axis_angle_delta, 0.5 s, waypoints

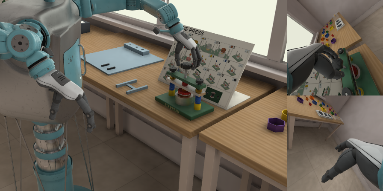R 270 -479 258, 0 0 -100, 96 -29 0, 96, tips 15 -12 123, 21 106 124, 4 106 125. L 571 126 194, 1 0 -100, -90 44 -1, 55, tips 15 -12 125, 23 -82 126, 7 -82 125. Base. Camera 528 -1223 710, -9 89 -44, 99 10 1

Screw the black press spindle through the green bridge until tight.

right position: 0.0 0.0 0.0
left position: 0.2 0.0 0.0; rotation: 0.00 0.00 1.00 58.9; gripper: 5.5; thumb: 0.0 0.0 0.0; index: 0.0 0.0 0.0; middle: 0.0 0.0 0.0
base: 0.0 0.0 0.0
